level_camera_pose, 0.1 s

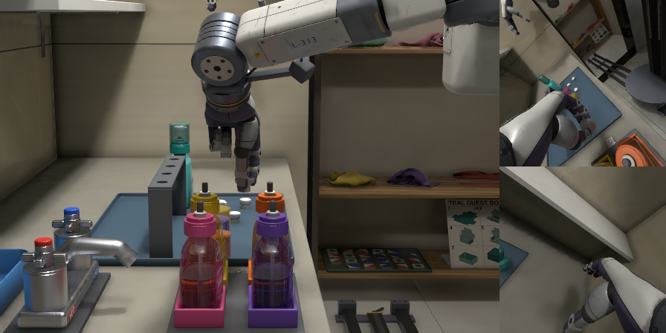R -28 -17 1771, 0 100 0, -99 0 17, 96, tips 15 -12 123, 21 106 124, 4 106 125, -13 107 122, -28 104 102. L -8 235 1111, 0 100 4, -12 4 -99, 13, tips 14 -33 124, 25 -60 125, 7 -62 125, -10 -42 56, -22 -42 51. Base. Camera 377, 0 19 98, 100 0 0
R493496693500600500401500517096t500500500i500500500m500500500r500500500l500500500 L498559528500600504488504401013t500500500i500500500m500500500r500500500l500500500 B500500500

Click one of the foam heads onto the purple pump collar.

L498551511501600503471503404000t504472489i497514495m499513494r500499499
